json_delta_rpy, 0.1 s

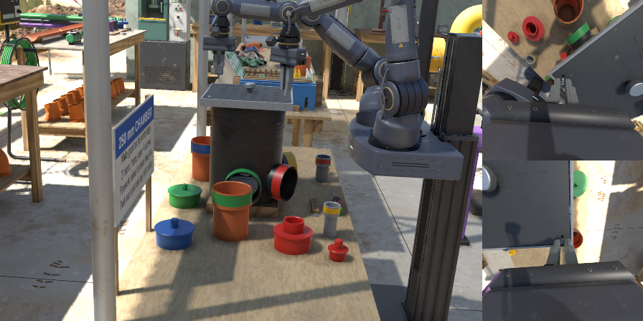R 642 -121 1107, 0 0 -100, 100 1 0, 9. L 409 120 1107, 0 0 -100, 72 -70 0, 9. Base. Camera 467 1897 1420, 4 -95 -30, -100 -5 4

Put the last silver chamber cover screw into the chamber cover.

{"right": {"position": {"x": -0.3, "y": 0.3, "z": -2.9}, "grip": 0.00}, "left": {"position": {"x": 0.3, "y": -0.7, "z": -3.1}, "grip": 0.00}}
